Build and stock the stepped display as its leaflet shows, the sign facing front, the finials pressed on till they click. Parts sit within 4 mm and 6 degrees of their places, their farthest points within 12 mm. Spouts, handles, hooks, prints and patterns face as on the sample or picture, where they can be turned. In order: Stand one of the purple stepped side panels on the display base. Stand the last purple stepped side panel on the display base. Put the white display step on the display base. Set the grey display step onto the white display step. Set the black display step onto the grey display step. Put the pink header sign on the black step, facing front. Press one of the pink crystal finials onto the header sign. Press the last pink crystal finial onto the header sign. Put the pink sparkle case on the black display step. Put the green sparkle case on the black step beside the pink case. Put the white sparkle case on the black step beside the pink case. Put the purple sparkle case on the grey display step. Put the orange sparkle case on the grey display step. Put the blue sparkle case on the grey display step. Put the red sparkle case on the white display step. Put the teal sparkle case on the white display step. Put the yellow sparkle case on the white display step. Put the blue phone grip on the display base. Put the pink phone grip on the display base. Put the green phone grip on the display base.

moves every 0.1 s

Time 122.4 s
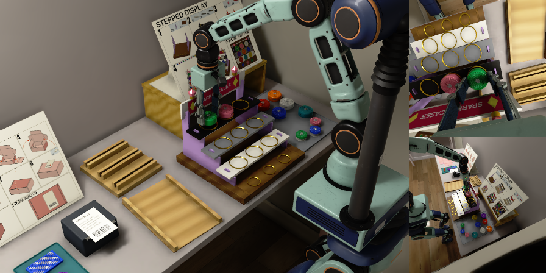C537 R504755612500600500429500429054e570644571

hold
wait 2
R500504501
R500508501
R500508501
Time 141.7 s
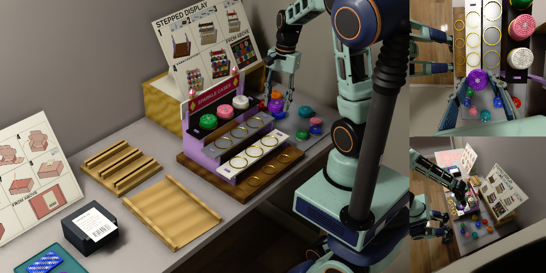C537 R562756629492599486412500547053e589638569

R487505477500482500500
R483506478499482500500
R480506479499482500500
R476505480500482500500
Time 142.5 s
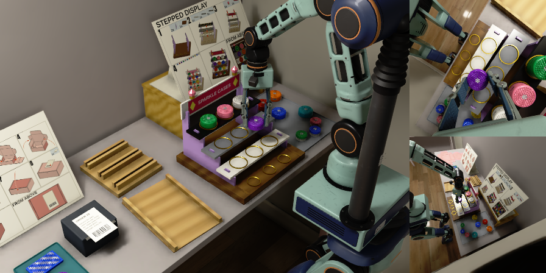C537 R541761612502599484400501493053e583639567

R465505485499483501500
R465505484500482501500
R467506484500482500500
R470505486500484500500
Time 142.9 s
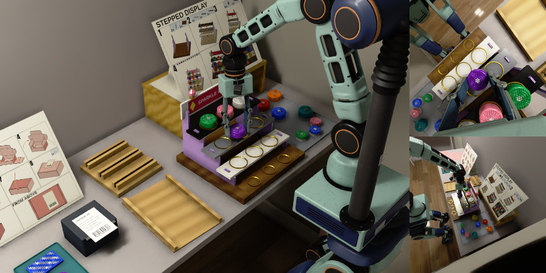C537 R526764605506599484406501466053e575642570

R473504488500486501500
R480503491500490501500
R488502494500493500500
R494500498
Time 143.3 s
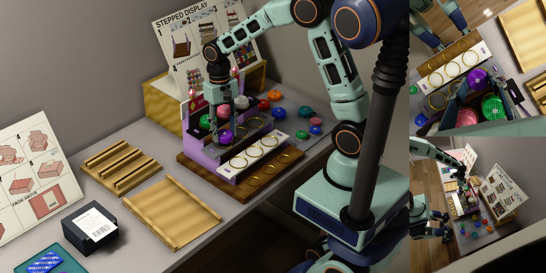C537 R516765601509599486413500451053e569645571

R498500499
hold
hold
hold
R500504500
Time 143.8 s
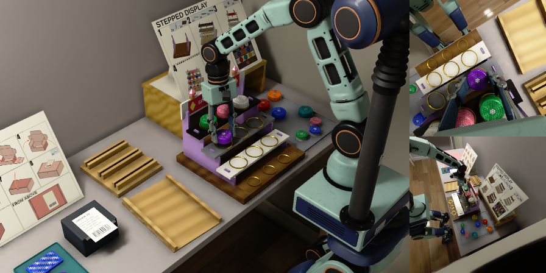C537 R516765601509599485413500450053e569645571

R500508501500499501500
R500509501e500502506
R500507500
hold
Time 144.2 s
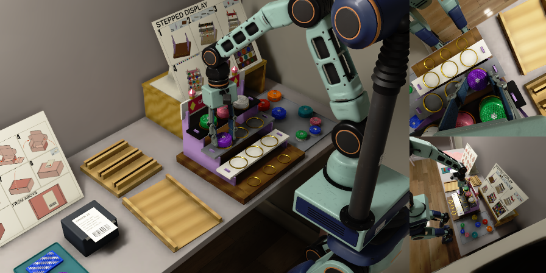C537 R516769601508599485414499450053e568646573

R500501500500500500510
hold
hold
hold
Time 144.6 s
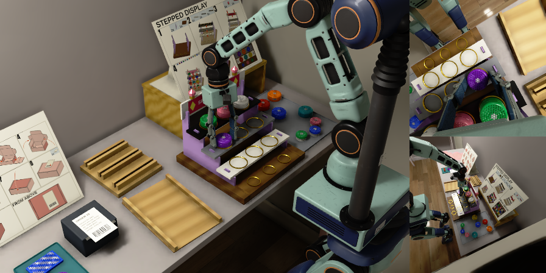C537 R516769601508599485414499450064e568646573

hold
hold
R500492500
R500482500500500500497
R502475501500499500500
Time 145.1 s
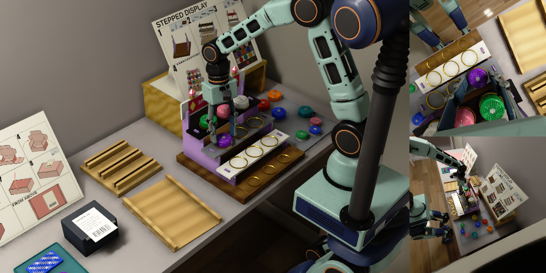C537 R516764601508599486414499450061e570645571

R505473503500497500500
R511478509500493500500
R519485514501489501500
R526495519501485501500
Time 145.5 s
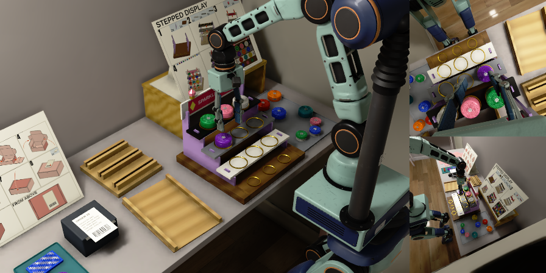C537 R521756605508599487419499441061e576641568

R530502522501483501500
R531506523500482501500
R531506524500481501500
R532506524501481501500
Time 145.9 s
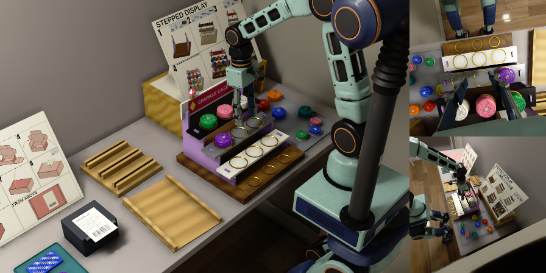C537 R536758616509599491441498419061e581640570

R532506523502482501500
R532506523501482501500
R530506524501481500500
R529506525501481500500
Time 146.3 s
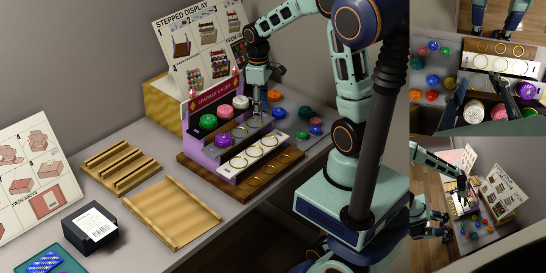C537 R550760626510599495466499406061e586639571

R526506525501482501500
R525506528501482501500
R522506529501481501500
R520506530501481501500
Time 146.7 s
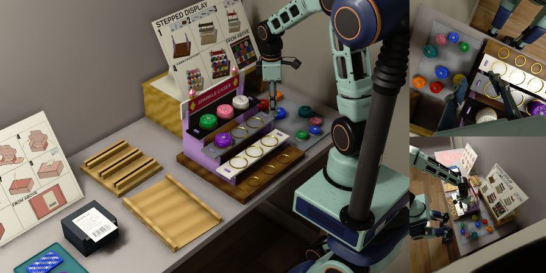C537 R561763638509600498493499400061e589641576

R518506530500481501500
R515506532500481501500
R512506533501482501500
R510506533501482501500
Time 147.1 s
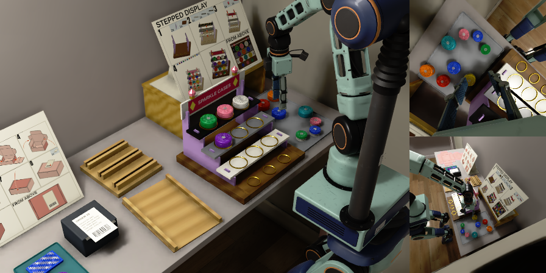C537 R567766652507600500521499402061e591644584

R508506534500482501500
R506506537500481501500
R503506538500481502500
R501506538500481502500
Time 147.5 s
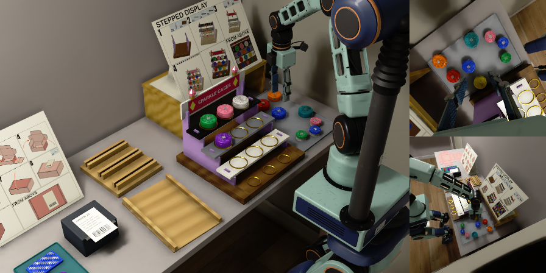C537 R570768668505600501548499412061e593651596

R500506539500482501500
R499506540500482501500
R500506539500482501500
R499506539500481502500
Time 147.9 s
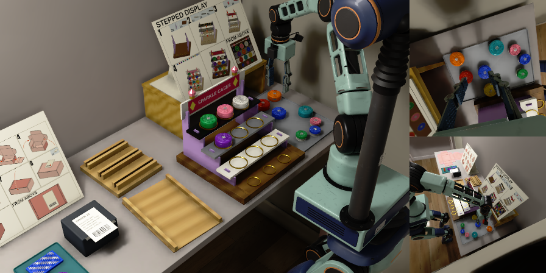C537 R570771685503600501570499429061e595661608

R499507540500481502500
R498510539500482501500
R499515537500483501500
R499523530500486501500
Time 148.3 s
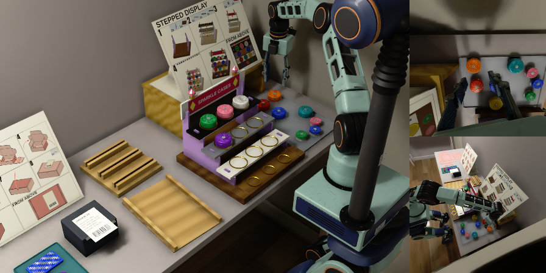C537 R571776701501600500587499450061e595678620

R500529521501490501500
R499526512501494500500
R499519505501498500500
R500509501
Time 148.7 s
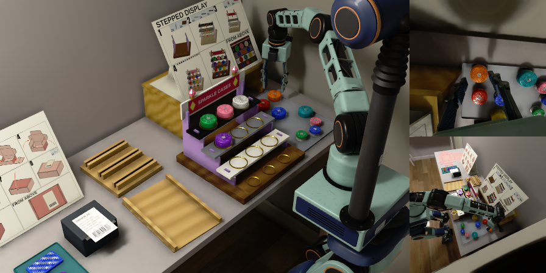C537 R571786705500600500590500456061e594689626

hold
hold
hold
hold
R501506499
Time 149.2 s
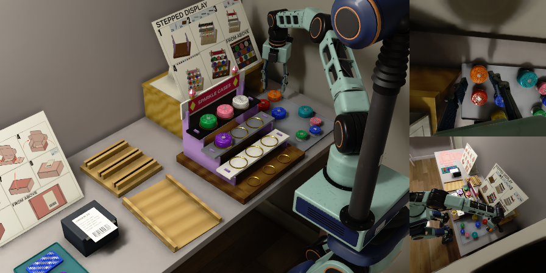C537 R571786705500600500590500456061e595688625

R502512499
R502517499500501500500
R501518500
R501515500
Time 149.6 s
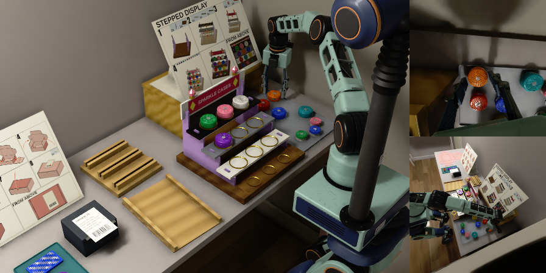C537 R571792705500600500590500456061e595691627

R500511500
R500505500
hold
R500500500500500500490
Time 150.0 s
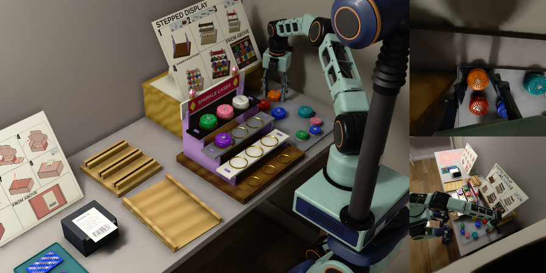C537 R571796705500600500590500455061e595692627

R500500500
hold
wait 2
R500500500500500500496
hold
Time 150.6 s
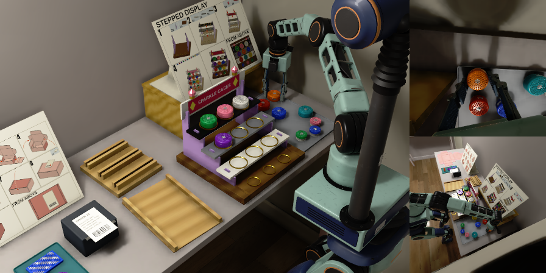C537 R571796705500600500590500455054e595693627

hold
R500492500
R500483499
R498476496500503500500
